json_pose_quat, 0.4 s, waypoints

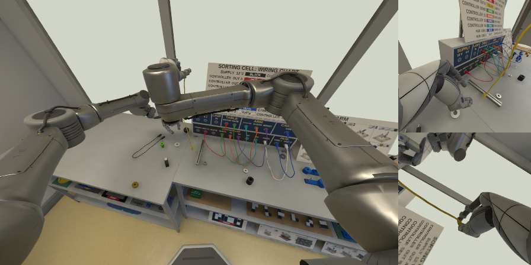R 674 32 1316, 76 -63 -15, 63 77 -1, 0, tips 17 41 134, 29 59 137, 7 48 68, -11 46 60. L 718 119 968, -45 -45 -77, -71 70 0, 17, tips 15 -27 134, 17 -74 135, 7 -47 80, -11 -43 71. Base. Camera 140 -1 1500, 72 -3 -70, -3 -100 0
{"right": {"position": [0.674, 0.032, 1.316], "rotation": [0.611, 0.252, 0.717, -0.224], "gripper": 0.000, "thumb": [0.017, 0.041, 0.134], "index": [0.029, 0.059, 0.137], "middle": [0.007, 0.048, 0.068], "ring": [-0.011, 0.046, 0.060]}, "left": {"position": [0.718, 0.119, 0.968], "rotation": [0.315, 0.362, -0.868, 0.130], "gripper": 0.017, "thumb": [0.015, -0.027, 0.134], "index": [0.017, -0.074, 0.135], "middle": [0.007, -0.047, 0.080], "ring": [-0.011, -0.043, 0.071]}, "base": [0.000, 0.000, 0.000]}

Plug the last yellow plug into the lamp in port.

{"right": {"position": [0.705, 0.003, 1.407], "rotation": [0.644, 0.266, 0.672, -0.251], "thumb": [0.024, 0.074, 0.118], "index": [0.024, 0.027, 0.119]}, "left": {"position": [0.723, 0.073, 0.988], "rotation": [0.313, 0.363, -0.868, 0.131], "gripper": 0.018, "index": [0.016, -0.074, 0.135], "ring": [-0.011, -0.043, 0.072]}}
